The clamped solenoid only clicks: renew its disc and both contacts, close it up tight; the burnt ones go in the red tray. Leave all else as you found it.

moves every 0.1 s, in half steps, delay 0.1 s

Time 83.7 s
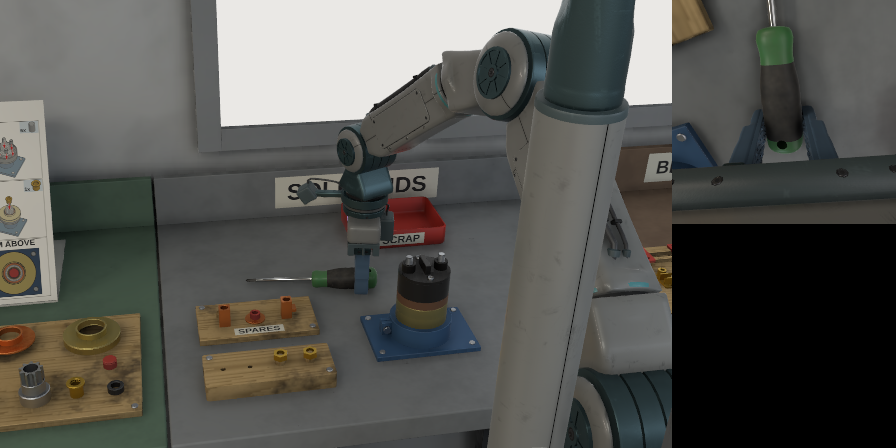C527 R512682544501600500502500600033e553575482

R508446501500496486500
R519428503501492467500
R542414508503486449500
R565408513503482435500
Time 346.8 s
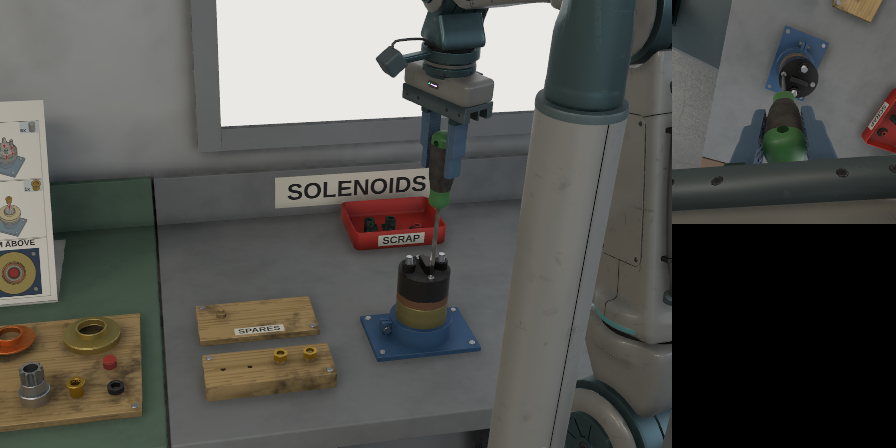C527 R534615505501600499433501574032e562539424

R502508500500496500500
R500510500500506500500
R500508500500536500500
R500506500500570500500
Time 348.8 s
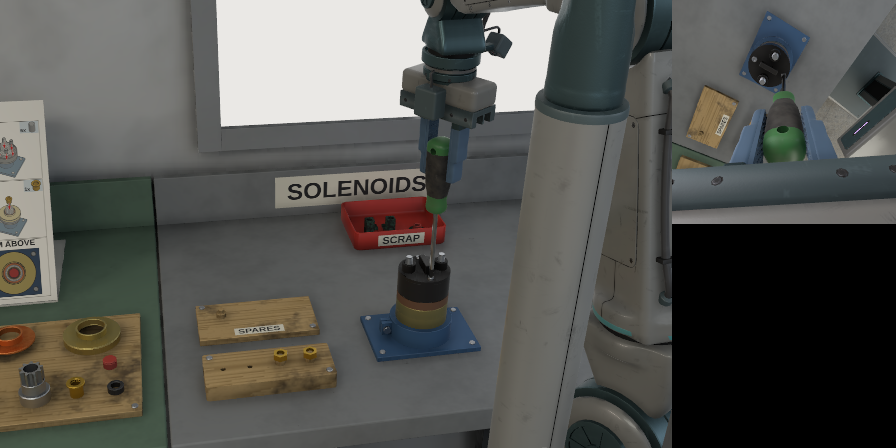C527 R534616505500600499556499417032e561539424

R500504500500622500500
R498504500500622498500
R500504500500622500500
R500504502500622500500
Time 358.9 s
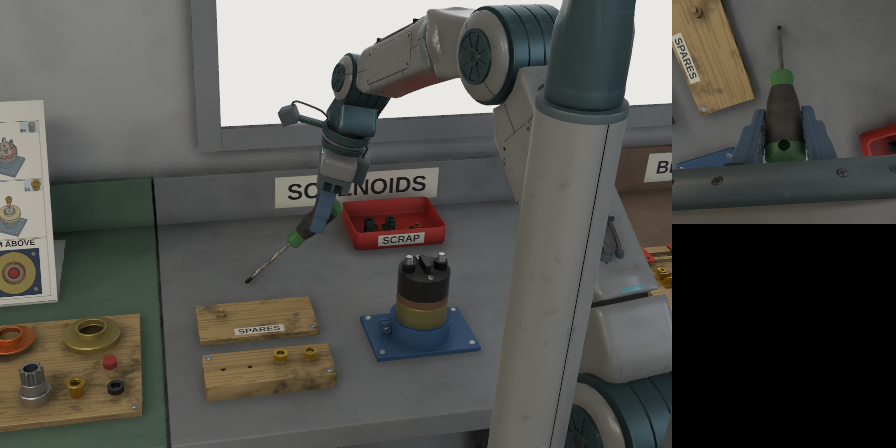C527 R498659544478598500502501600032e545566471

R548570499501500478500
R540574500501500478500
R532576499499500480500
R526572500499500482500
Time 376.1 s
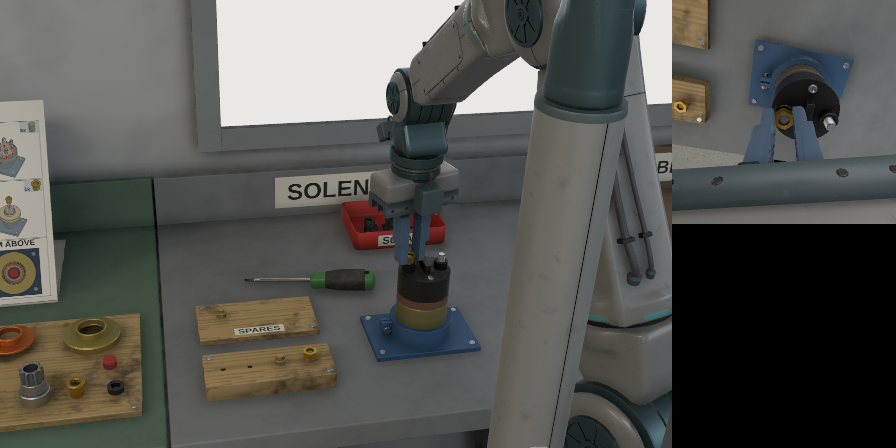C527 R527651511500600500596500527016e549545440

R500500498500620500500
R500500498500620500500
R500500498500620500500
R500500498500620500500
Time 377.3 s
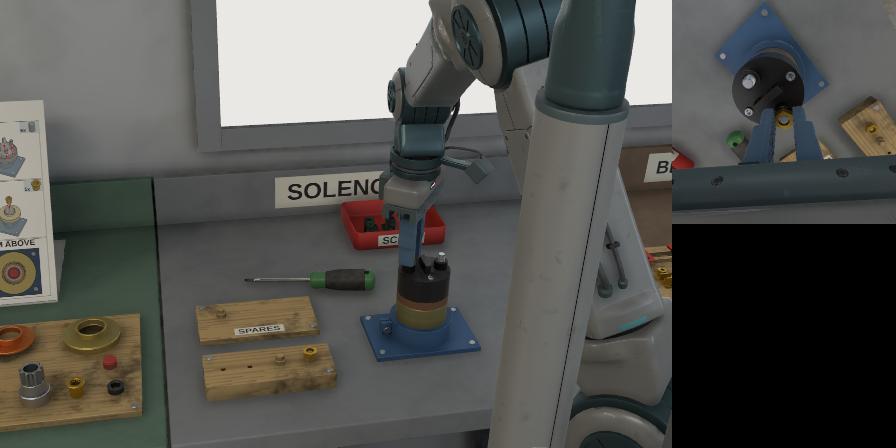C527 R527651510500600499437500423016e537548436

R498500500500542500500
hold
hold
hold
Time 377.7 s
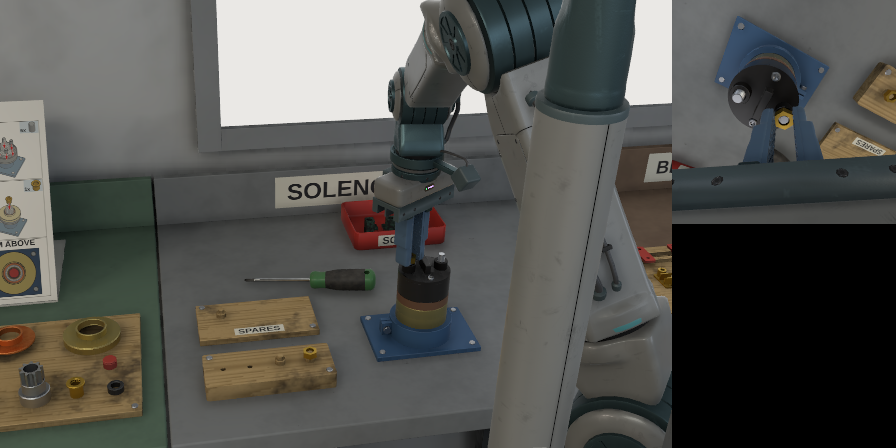C527 R527651510500600499428500430016e535548435

R498500500500498500511
hold
hold
hold
R502500500500480500500
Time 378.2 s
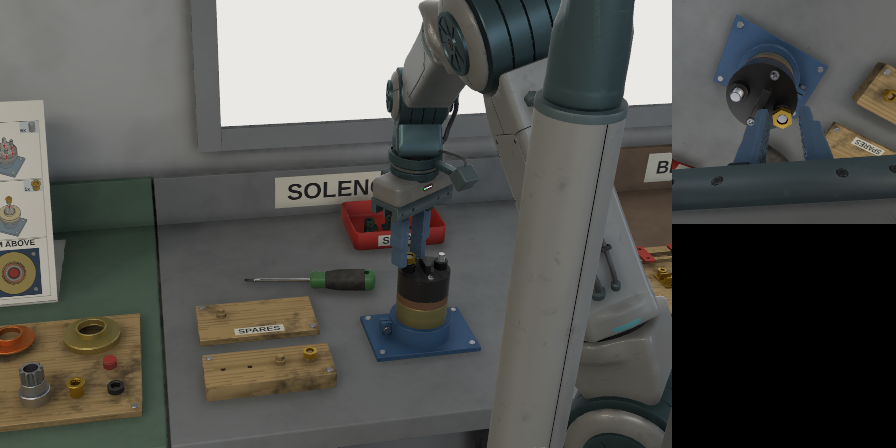C527 R526651510500600499429500430027e535548435

R502500500500444500500
R502500500500410500500
R500498500500392500500
R500498500500384502500
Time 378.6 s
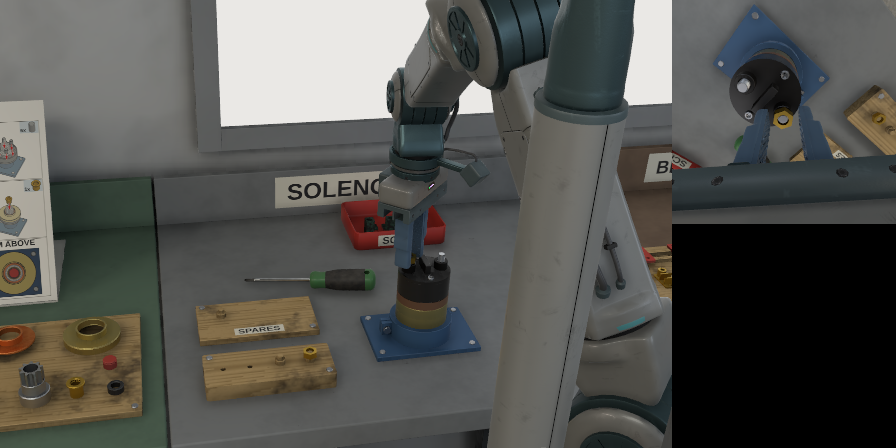C527 R527651510501600499464500407027e539547436

R500498500500380502500
R502500500500380500500
R500500500500380500500
R500500500500380500500
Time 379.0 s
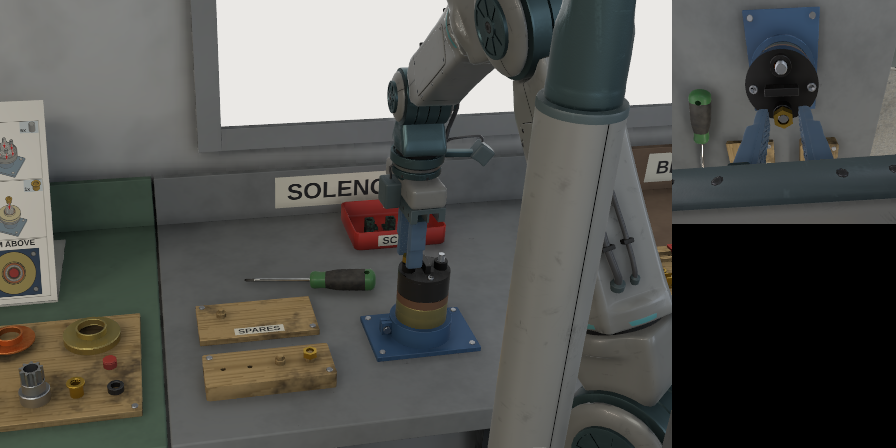C527 R527651510500600500544500410027e545546438

R500500502500380500500e513498506
R500500500500380500500
R500500500500380500500
R502500500500380500500
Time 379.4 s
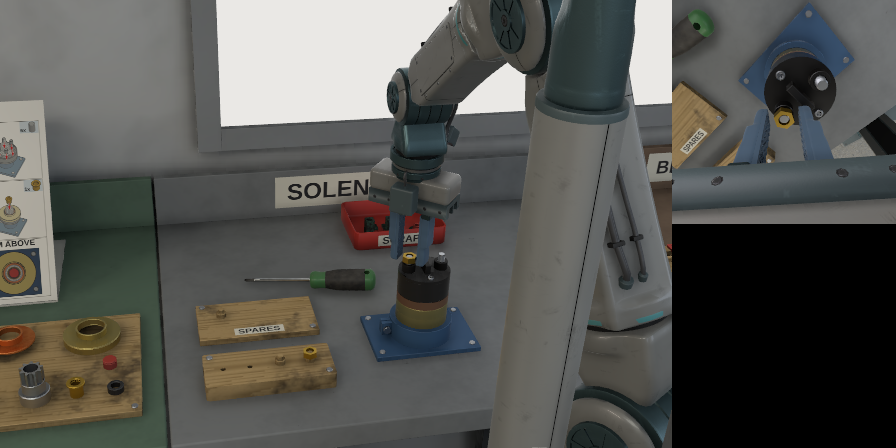C527 R527651510500600500598500482027e548545439

R502500500500380500500
R500500500500380500500
R500500500500380500500
R500500500500380500500
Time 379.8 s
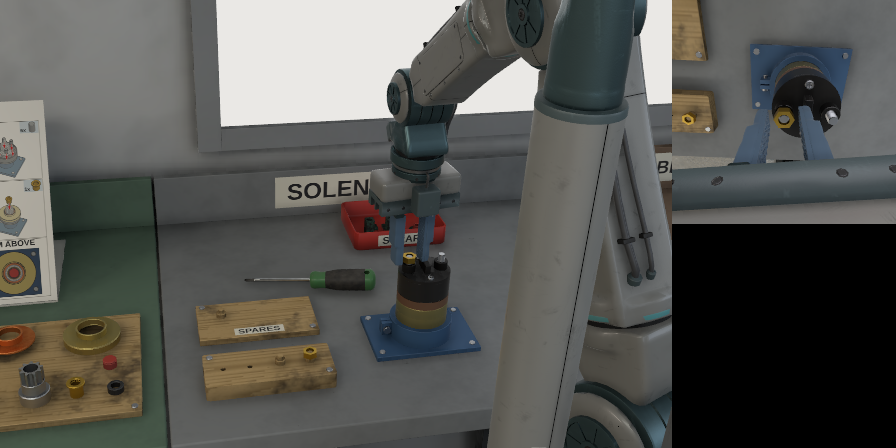C527 R527651510500600500585500552027e551545440

R500500500500380500500
R500500500500380500500
R500500500500380500500
R500500500500380500500
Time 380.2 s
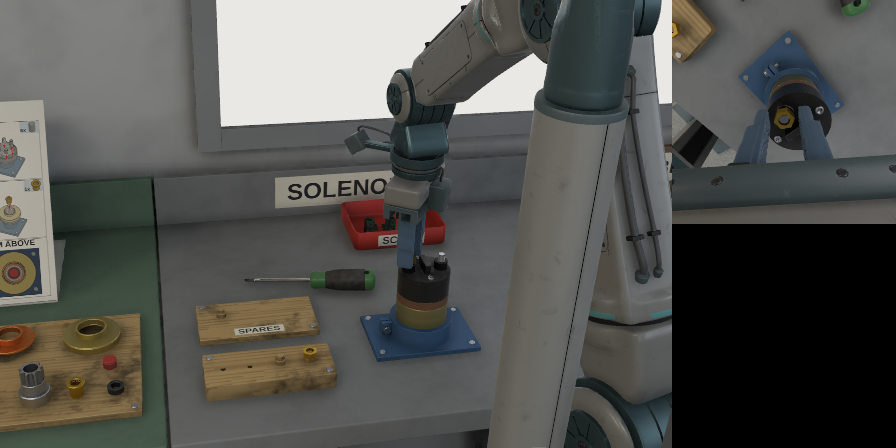C527 R527651510500600499509501600027e555545442

R500500500500380500500e508500503
R500500500500380500500
R500500498500380500500
R500500500500384500500
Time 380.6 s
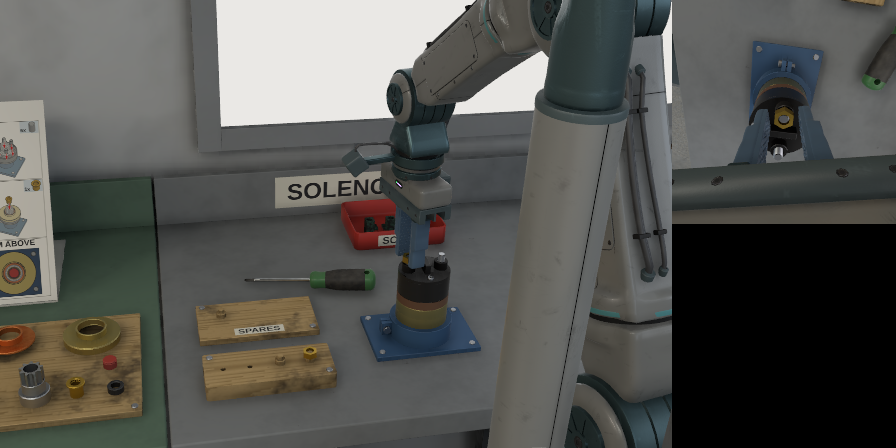C527 R526651510500600499441501580027e557545443

R502500500500392500500
R500500500500420500500
R500500500500458500500
hold
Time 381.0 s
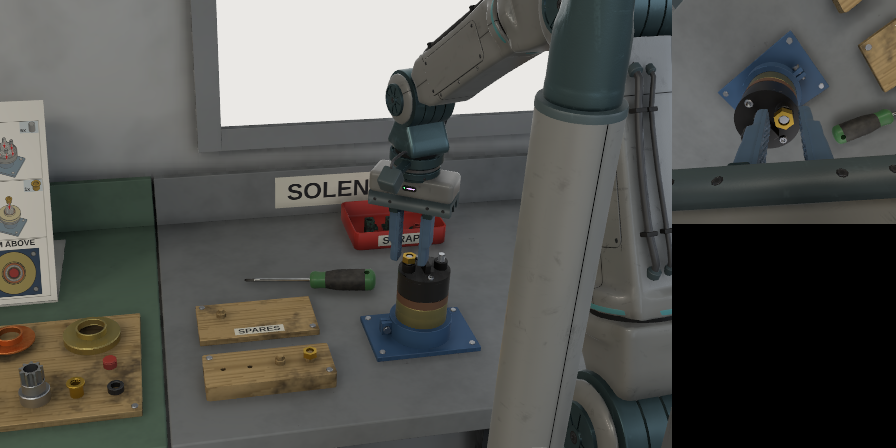C527 R527651510501600499404501527027e559545444

hold
R500500500500502500473
hold
hold
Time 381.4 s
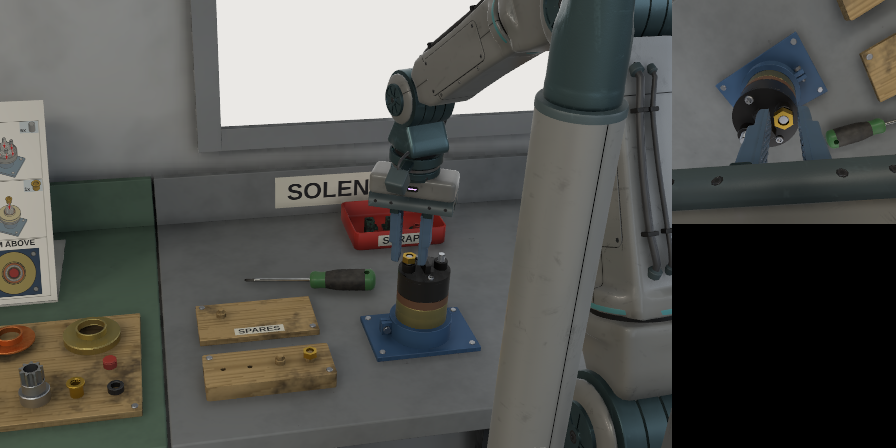C527 R527651510501600499404501526016e559545444

hold
R500500500500520500500
R500500500500556500500
R500500500500590500500
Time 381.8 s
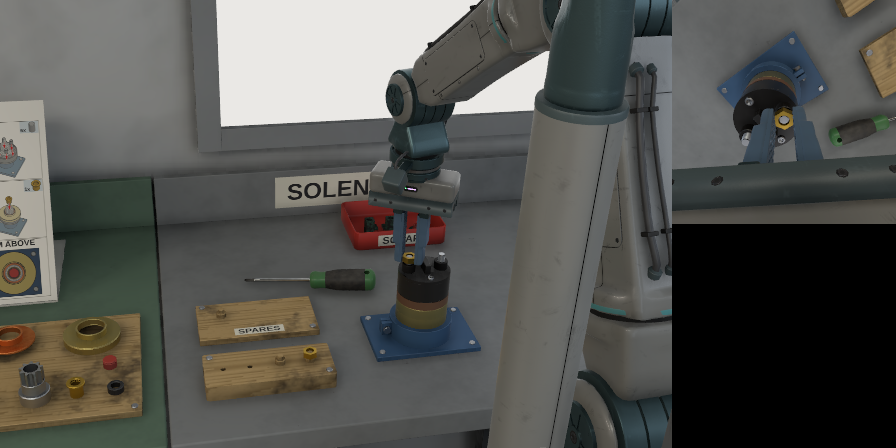C527 R527651510500600499413501549016e558545444

R500500500500608500500
R500500500500616500500
R500500500500620500500
R500500500500620500500
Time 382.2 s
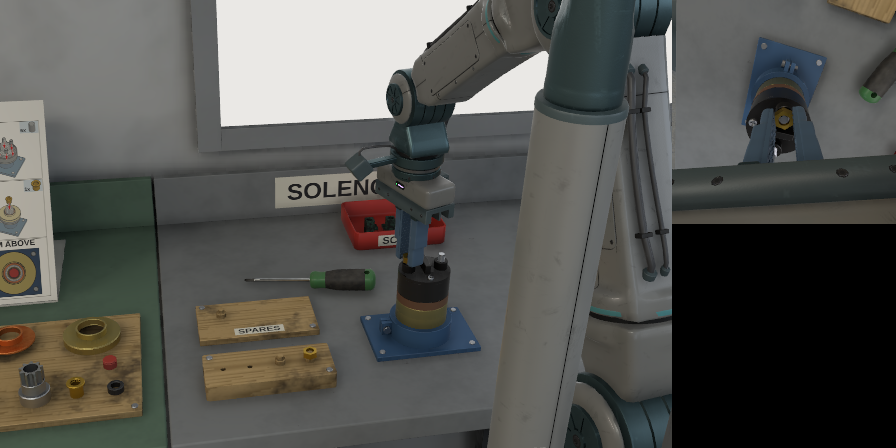C527 R527651510500600499464501593016e556545442

R500500500500620500500
R500500500500620500500e478500491
R500500500500620500500
R500500500500620500500
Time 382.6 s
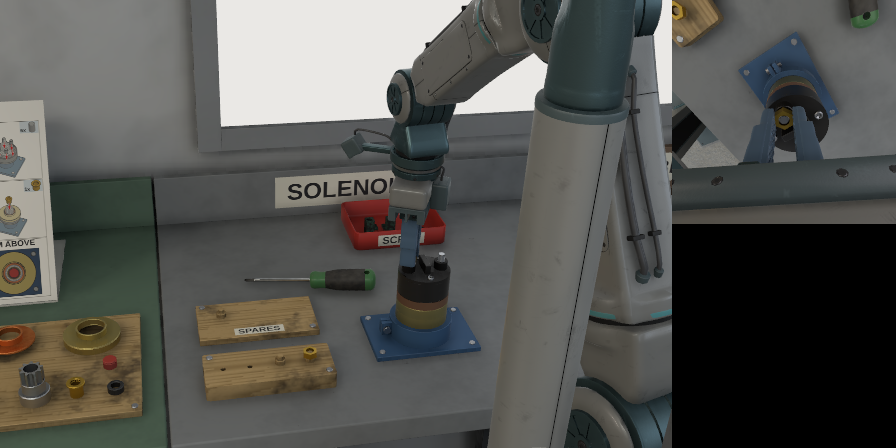C527 R527651510500600499554500584016e552545441

R500500500500620500500
R500500500500620500500
R500500500500620500500
R500500498500620500500
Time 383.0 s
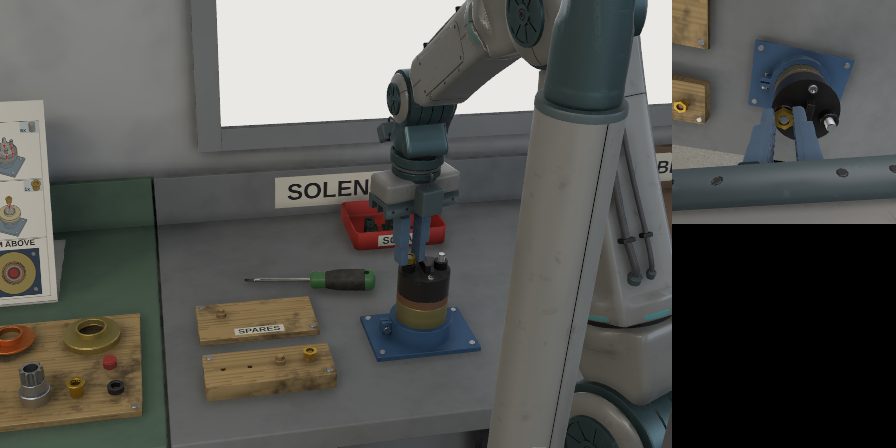C527 R527651511500600500596500527016e550545440

R500500498500620500500
R500500498500620500500
R500500498500620500500
R500500498500620500500
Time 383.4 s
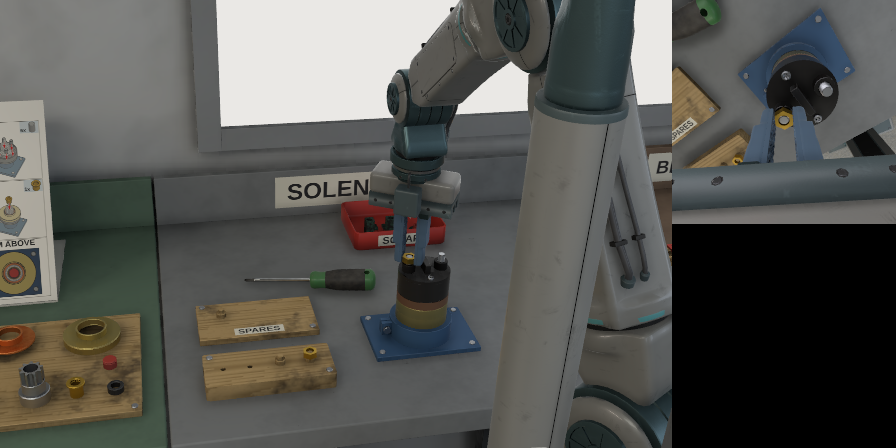C527 R527651511500600500585500448016e546546439

R500500498500620500500e475504492
R500500500500620500500
R500500500500620500500
R500500500500622500500
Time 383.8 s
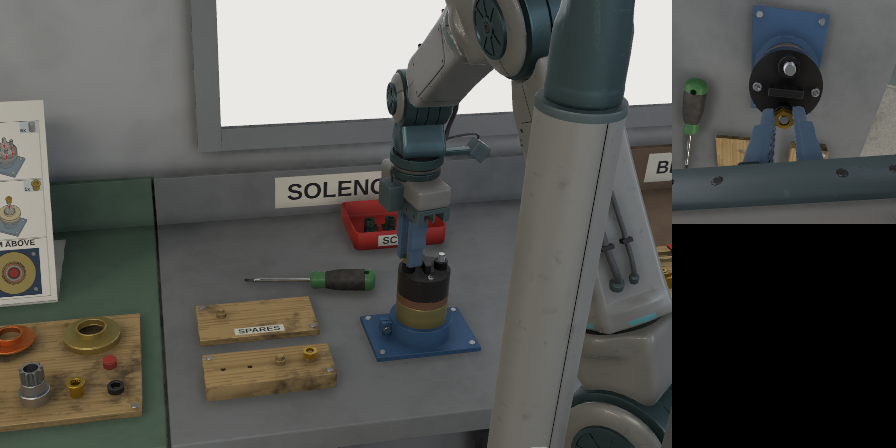C527 R527651510501600500519500402016e542546437

R500500500500622500500
R498500500500616500500
R498500500500606500500
R498500500500580502500
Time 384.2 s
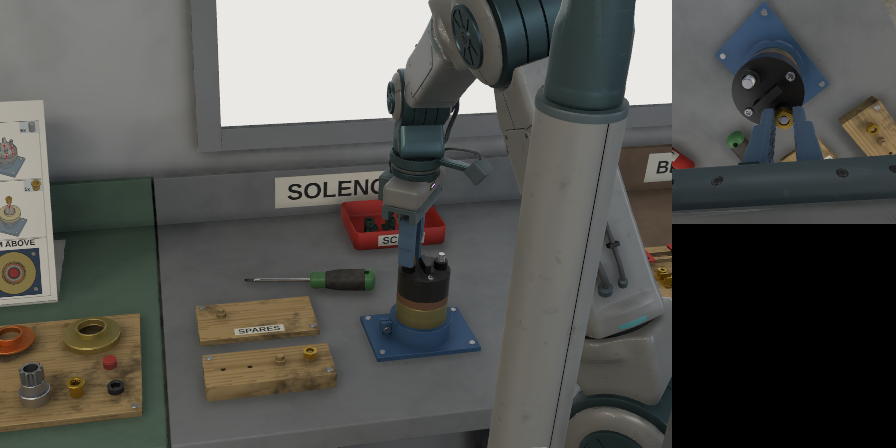C527 R527651510501600499437500423016e537548436

R498500500500542500500
hold
hold
hold
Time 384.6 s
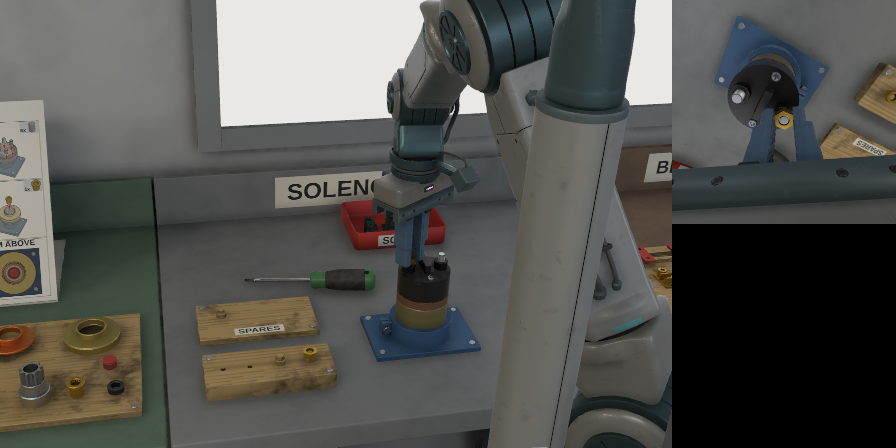C527 R527651510501600499428500430016e535548435

R500498500500498502511
hold
R500500500
hold
R500500500500480500500
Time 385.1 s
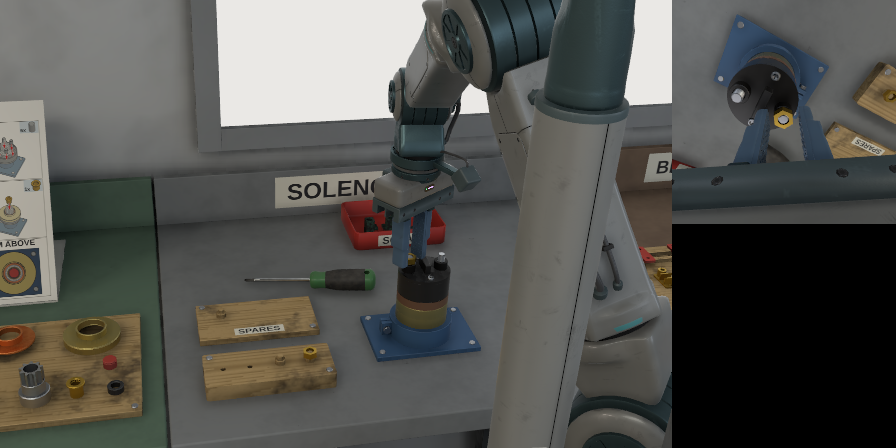C527 R527651510500600500429500430027e536548435

R500500500500444500500
R502500500500410500500
R500500500500390500500
R500498500500384500500e519496505
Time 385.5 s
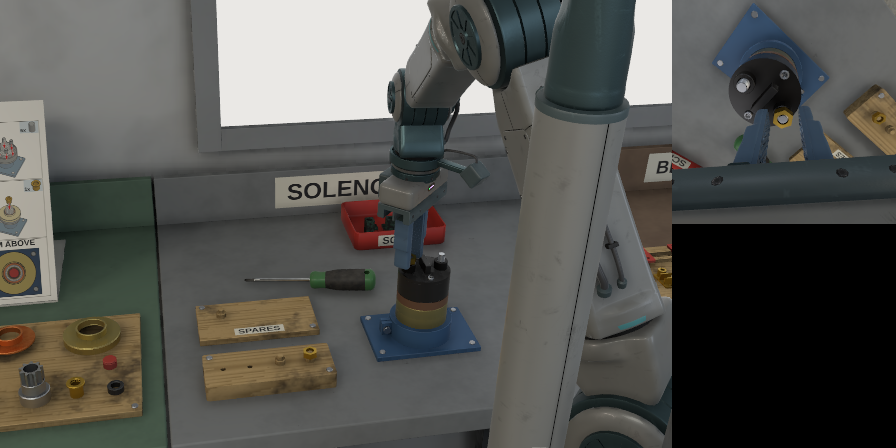C527 R527651510500600499465499406027e540547437

R500498500500382500500
R500500500500380500500
R502500500500380500500
R502500500500380500500
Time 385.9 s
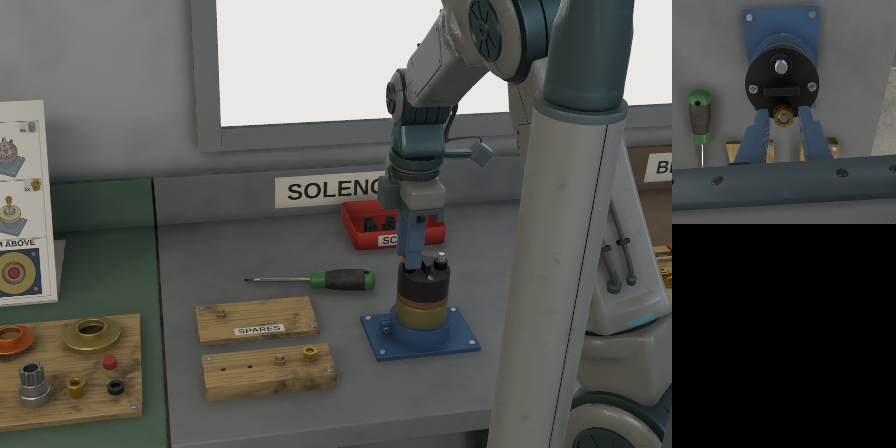C527 R527651510500600499553499415027e544546438

R500500500500380500500
R500500500500380500500
R500500500500380500500
R500500500500380500500
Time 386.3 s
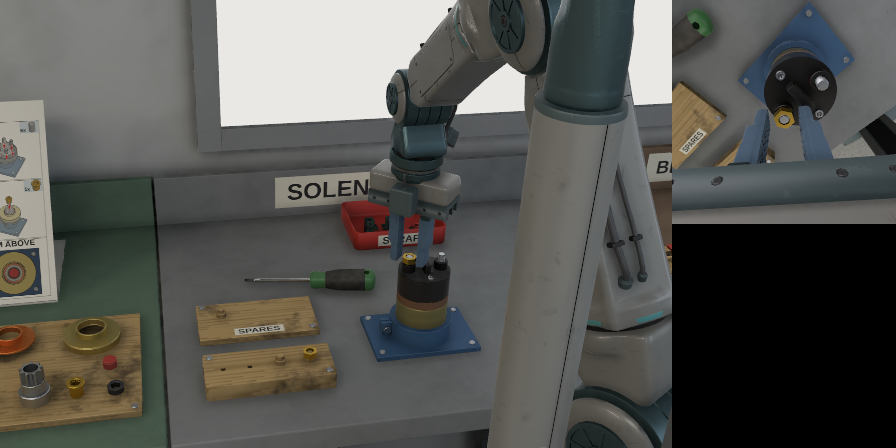C527 R527651510500600500596500472027e548546439

R500500500500380500500
R500500500500380500500
R502500500500380500500
R500500500500380500500
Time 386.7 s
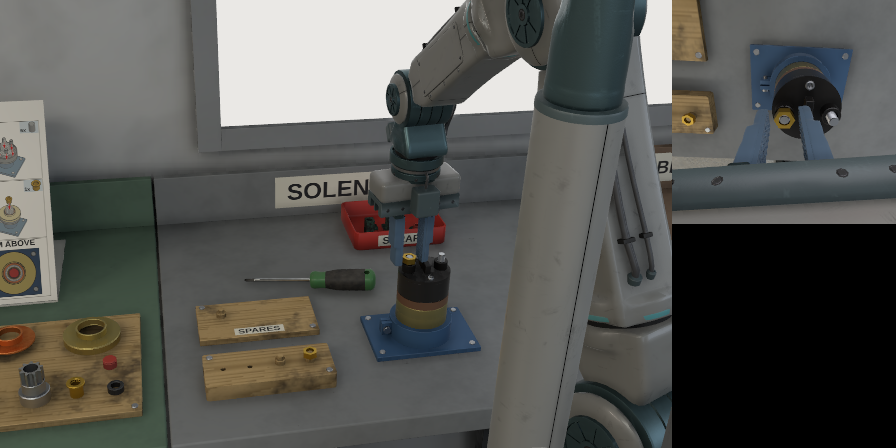C527 R527651510500600500585500552027e552545441

R500500500500380500500
R500500500500380500500
R500500500500380500500e508500503
R500500500500380500500
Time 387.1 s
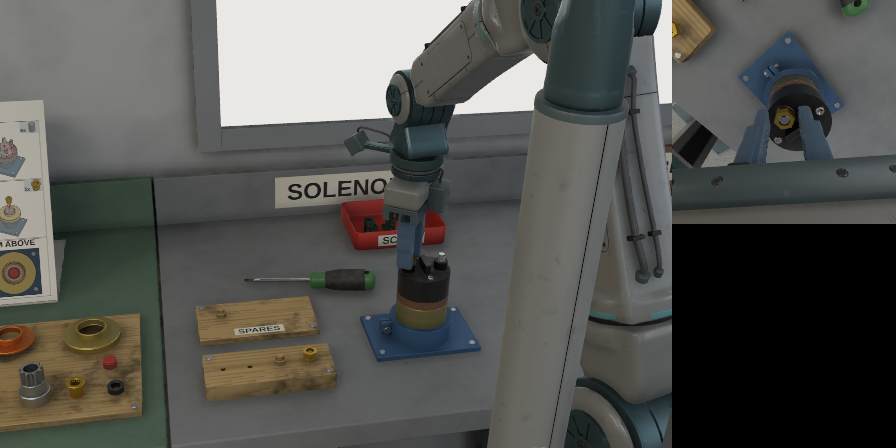C527 R527651510500600500509500600027e554545442

R500500500500380500500
R502498500500380500500
R502500500500380500500
R500500500500384500500
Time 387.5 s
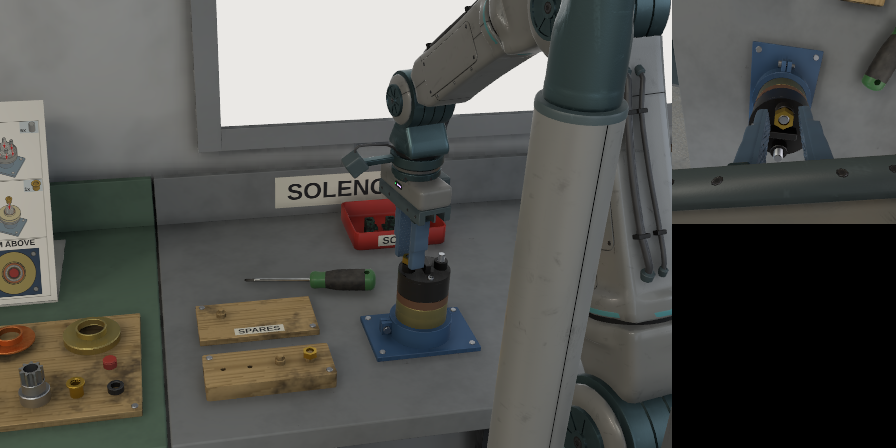C527 R527651510500600499441501580027e557545443

R500500500500392500500
R500500500500420500500
R500500498500458500500
hold
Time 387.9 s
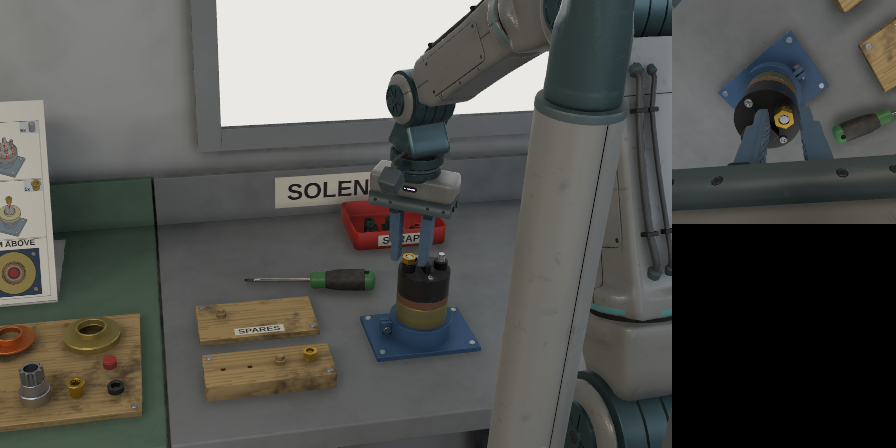C527 R527651510500600499404501528027e559545444

hold
R500500502500502500473
hold
R500500500
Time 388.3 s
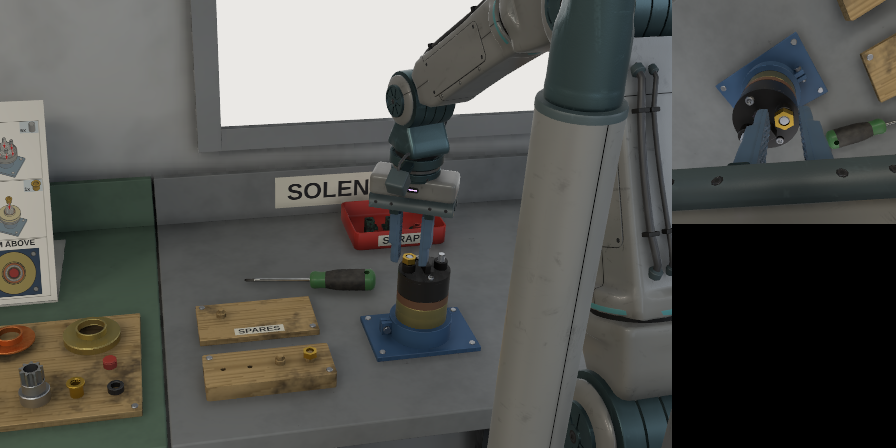C527 R527651510500600499404501526017e559545444

hold
R500500500500520500500
R500500500500556500500
R500500500500590500500
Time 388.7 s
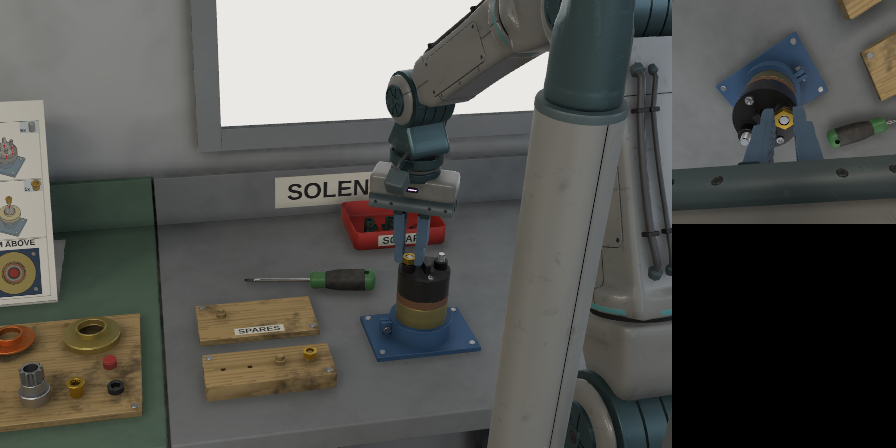C527 R527651510500600499406501535016e559545444

R500500500500608500500
R500500500500616500500
R500500500500620500500
R500500500500620500500
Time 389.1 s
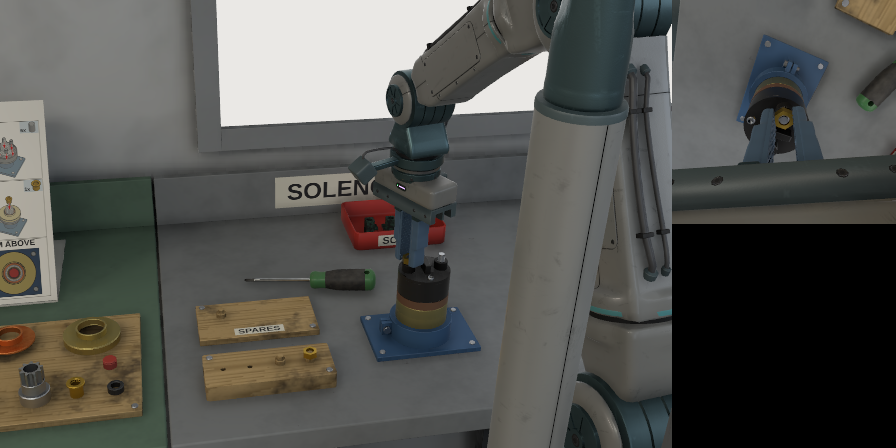C527 R527651510500600499455501589016e556545443

R500500500500620500500e478498491
R500500500500620500500
R500500500500620500500
R500500500500620500500
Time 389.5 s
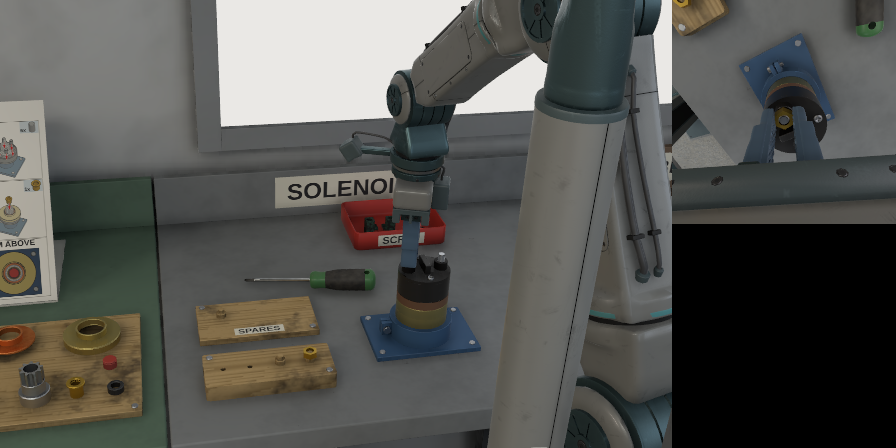C527 R527651510500600499535501594016e552545441

R500500500500620500500
R500500500500620500500
R500500500500620500500
R500500500500620500500
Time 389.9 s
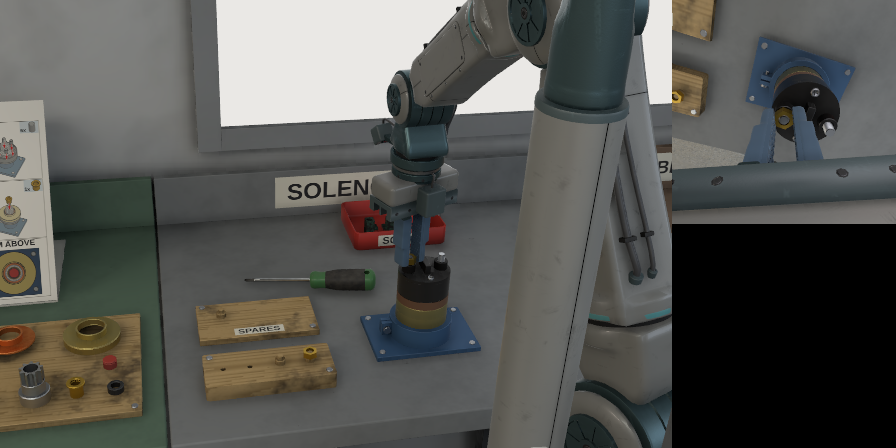C527 R527651511500600500596500527016e550545440

R500500500500620500500
R500500500500620500500
R500500500500620500500
R500500500500620500500
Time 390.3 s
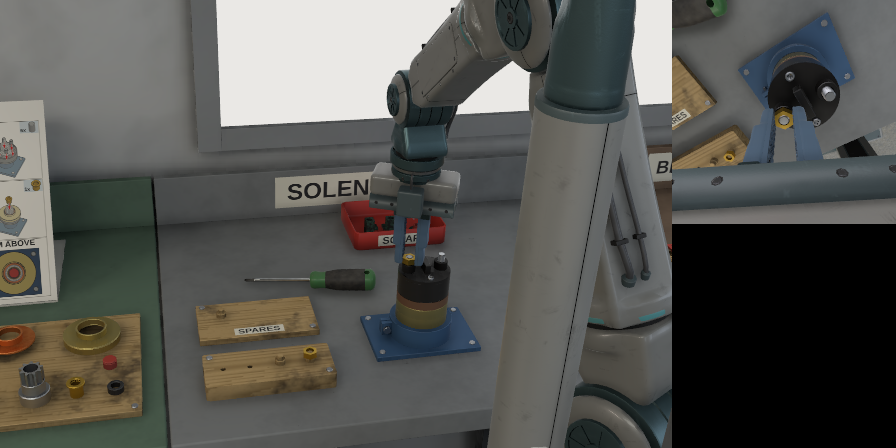C527 R527651511500600500585500448016e546546439

R500500500500620500500e474506490
R500500500500620500500
R500500500500620500500
R500500500500620500500
